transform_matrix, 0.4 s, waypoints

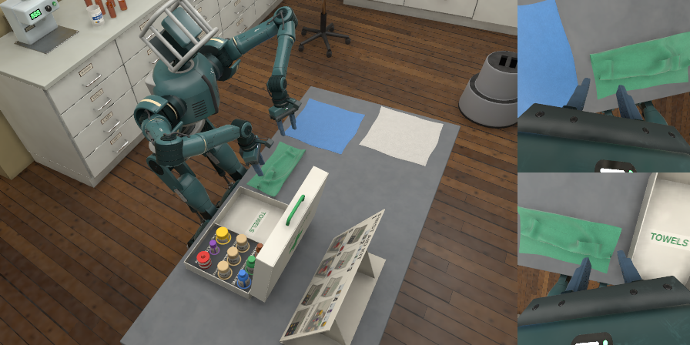R 415 -115 118, 25 10 -96, 39 -92 0, 48. L 417 121 117, 25 -10 -96, -44 -90 -2, 48. Base. Camera 1033 -1070 1343, -37 56 -74, 88 48 -8
right matrix: 0.885 0.395 0.245 0.415 0.381 -0.919 0.102 -0.115 0.266 0.003 -0.964 0.118; gripper: 0.048
left matrix: 0.863 -0.439 0.252 0.417 -0.428 -0.898 -0.097 0.121 0.269 -0.024 -0.963 0.117; gripper: 0.048
base: 0.000 0.000 0.000

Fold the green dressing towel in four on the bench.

right matrix: 0.708 0.685 0.170 0.435 0.667 -0.728 0.155 -0.111 0.230 0.004 -0.973 0.111
left matrix: 0.672 -0.720 0.174 0.437 -0.706 -0.693 -0.143 0.115 0.224 -0.027 -0.974 0.112
